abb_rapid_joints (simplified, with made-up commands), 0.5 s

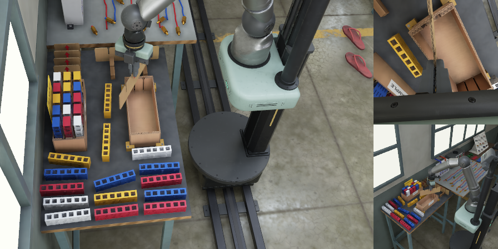R joints -30 20 -16 110 10 50 -55, 487 146 982, 1 5 -100, -89 45 1, 2. Torso joints 507. Base. Camera 560 1130 2093, -16 -56 -81, -98 15 9
MoveAbsJ [-29.9,20.0,-15.6,109.9,10.5,49.9,-54.7], v10, fine, tool0;
g_MoveTo 1.8;
Set_torso [507.4];
Set_base [0.0,0.0,0.0];

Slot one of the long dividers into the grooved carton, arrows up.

MoveAbsJ [-30.7,21.1,-10.2,107.5,9.6,50.1,-68.3], v150, fine, tool0;
g_MoveTo 0.5;
Set_base [0.0,-0.1,0.0];
